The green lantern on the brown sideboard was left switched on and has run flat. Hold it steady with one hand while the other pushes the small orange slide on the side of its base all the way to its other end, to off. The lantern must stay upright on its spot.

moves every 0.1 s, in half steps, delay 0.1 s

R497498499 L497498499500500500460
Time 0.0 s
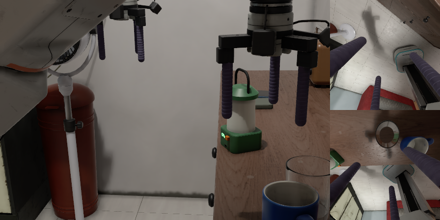C518 R540562421500600500560500420116e518472328 L475561543500600500560500420116e410453483

R499494510 L505502488500498496460
R498486529500504500500 L517510469498496489460
R499480554500506500500 L530518448499494482460
R500474574500508500500 L542524429497492476460
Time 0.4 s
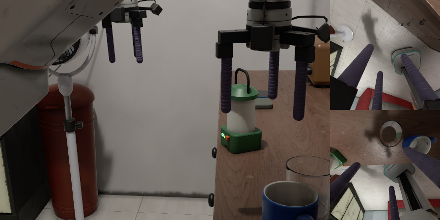C518 R540561425500600500558500419116e518471331 L478563538505600499561496421070e409452482

R501472585500510500500 L547528419497492472460
R501474588502510499500 L551528417496490470465
R501478588502510499500 L552528414496490470500
R501482588502510499500 L552526414496490470500
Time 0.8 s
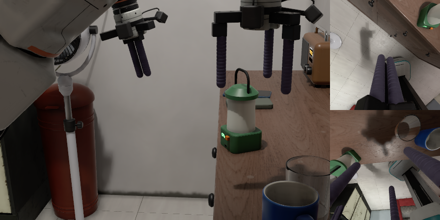C518 R541555444500600499552500415116e518469349 L489570521526597498565481426008e406449479

R502486590502508499500 L550526415496490470500
R502488590502508499500 L550526415496492470500
R503492591502510499500e482518596 L550526415498492469500
R503496591502510499500 L550526415498490469500
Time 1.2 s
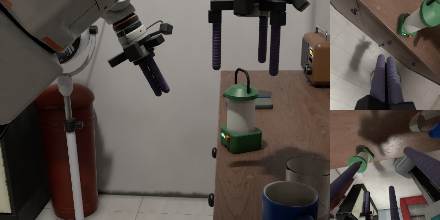C518 R541553462499600499547500412116e517472368 L499575504544590499564468430008e405449480

R502500590502510499500 L550524415496490470500
R503504589502510499500 L550524415496490470500
R502506578502508499500 L543522428497492472500
R501506557501506497500 L532516444497494479500
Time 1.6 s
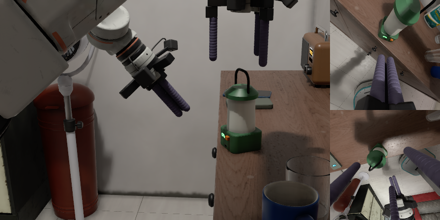C518 R542553485499600499539500408116e512479390 L511582484564576502560451437008e409454487

R500502532 L520506463496498486500
L508500482499500494500
hold
R500496496
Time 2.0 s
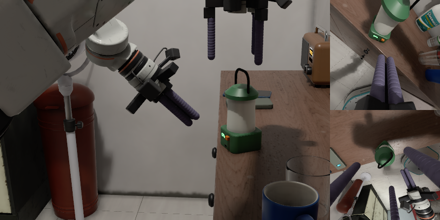C518 R542554492500600499537499407116e508484399 L515584478571571502557445439008e412460493

hold
hold
hold
R500498496
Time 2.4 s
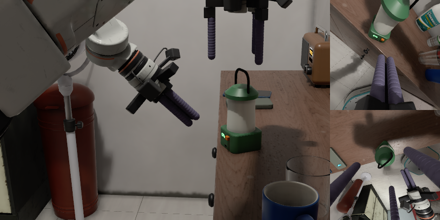C518 R542554492500600499537499407116e508484399 L515584478571571502557445439008e413460493

hold
hold
R498498497
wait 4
R498518497 L505504501
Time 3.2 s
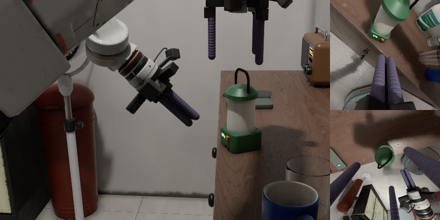C518 R542554491500600499537499407116e508484399 L515584478571571502557445439008e413460493

R498542497 L513510502
R501568497 L521516504
R502582499 L527520507
R499578498e514536508 L529522506
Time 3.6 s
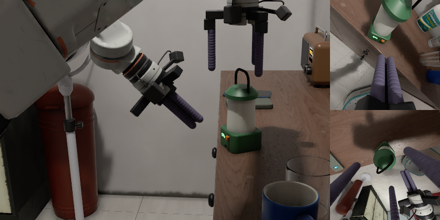C518 R542560491500600499537499407116e511487398 L517586478570571502557445439008e415463494

R497562499e507528508 L526520505
R496544498 L519514505
R498532497 L514510504
L507504500
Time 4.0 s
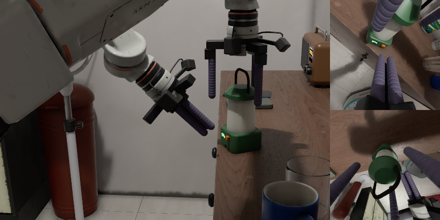C518 R542578491500600499537499407116e513492399 L524591480570571502557445439008e421467495

R499504498
hold
R498498497
hold
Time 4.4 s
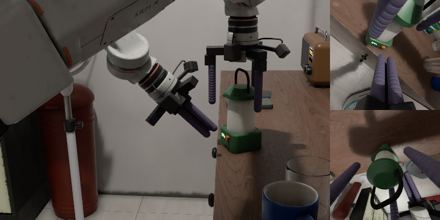C518 R543580491500600499537499407116e514494400 L525592481571571502557445439008e422468495

hold
hold
R498496497 L498496497
hold
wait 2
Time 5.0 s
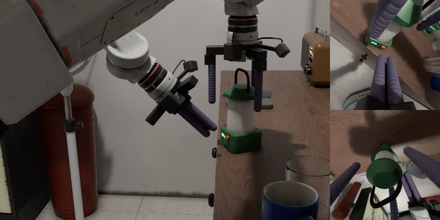C518 R542580491500600499537499407116e514493399 L525592480571571502557445439008e422468495

hold
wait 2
R499498498500500500460 L506504503
R500498500500500500460 L517510509
R500498500500500500460 L521512508
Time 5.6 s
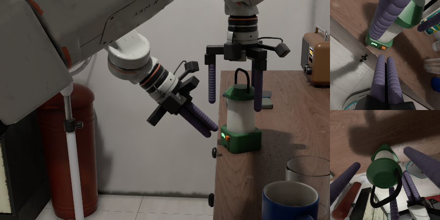C518 R543580491500600499537499407116e514493399 L526592481571571502557445439008e422469495

L519510505
R498498497502500499460 L515510503
R498498497502500499460 L513508502
R498498497500500500460 L507510500
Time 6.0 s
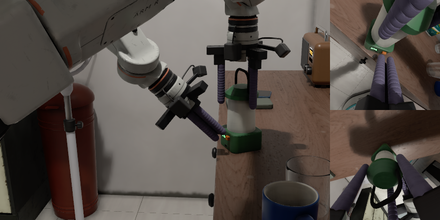C518 R543580491500600500537500407076e514493399 L530595483570571502557445439008e426472496

R499500498500500500490 L505510501
R499500498500500500490 L503510501
R499500498500500500490 L499510498
L499510498
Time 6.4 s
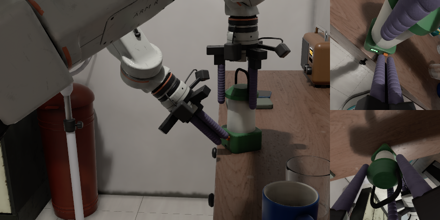C518 R543580491500600500537500407075e514493399 L532598483570571502557445439008e428475496

L499510498
L499510498
L499508498
hold
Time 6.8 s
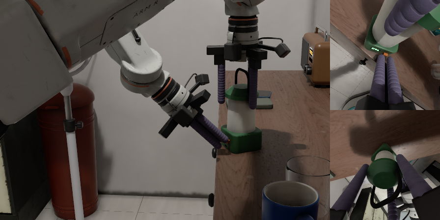C518 R543580491500600500537500407075e514493399 L532600483571571502557445439008e429477498

L496504498
L491496496
L483484494
L469466490
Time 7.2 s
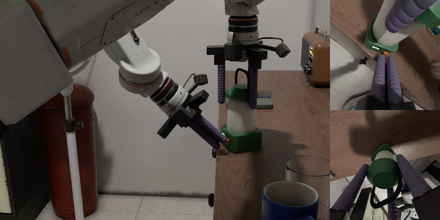C518 R543580491500600500537500407075e514493399 L530600483571571502557445439008e428477498

L457456486
L456458484
L462464487
L477478493
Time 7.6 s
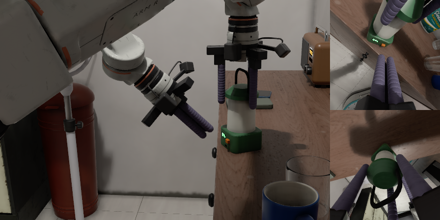C518 R543580491500600500537500407075e514493399 L522591480571571502557445439008e421468496

hold
hold
hold
hold
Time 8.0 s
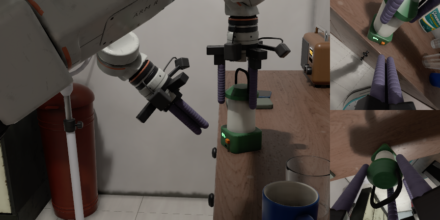C518 R543580491500600500537500407075e514493399 L520590479571571502557445439008e418466495

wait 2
R498500497500500500540 L490486499500500500540
R498500497500500500540 L480474498500500500540
R499500498500500500540 L468460498502500499540
R499500498500500500540 L460452496502500499540
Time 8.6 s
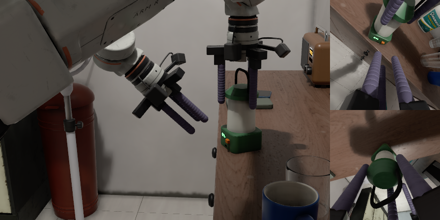C518 R543580491500600500537500407075e514493399 L518587479571571502557445439030e415463495

R498496497500500500525 L459448497500500500540
R498492497 L457450498500500500540
R499474498 L457450498500500500526
R499450498 L461450497
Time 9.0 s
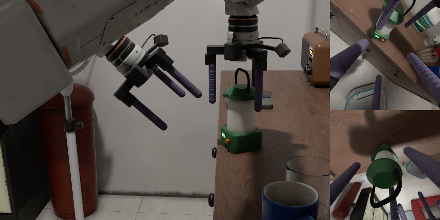C518 R543579491500600500537500407116e514493399 L508575479571570502556445438115e403455491

R499420498 L467460496
R498398497 L476472495
R498390497 L487484498
R499394498 L497494499
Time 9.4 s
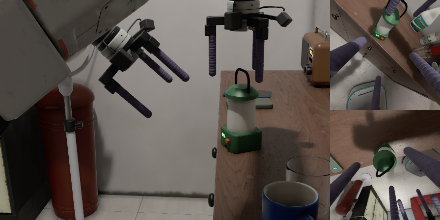C518 R543560491500600500537500407116e511487398 L502567479571570502556445438116e392449487

R499414498e472480516
R499440498e477488516
R498468497e488500512
hold
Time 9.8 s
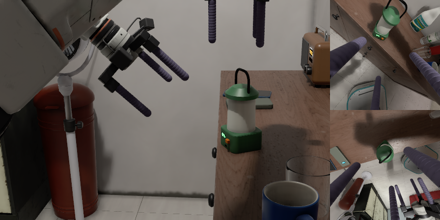C518 R543544492500600500537500407116e506481400 L502567479571570502557445438116e392448486

hold
hold
hold
hold
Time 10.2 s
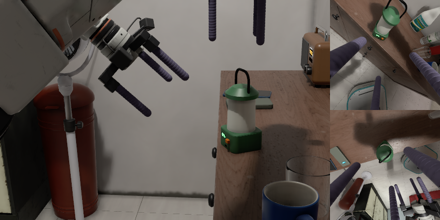C518 R543543491500600500537500407116e505481400 L502567479571570502557445438116e392448486

hold
hold
hold
hold
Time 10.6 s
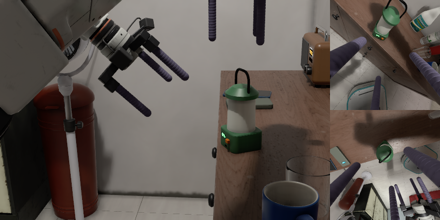C518 R543543491500600500537500407116e505481400 L502567479571570502556445438116e392448486

hold
hold
hold
hold
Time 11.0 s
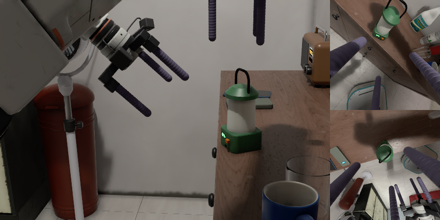C518 R543543491500600500537500407116e505481400 L502567479571570502556445438116e392448486

done
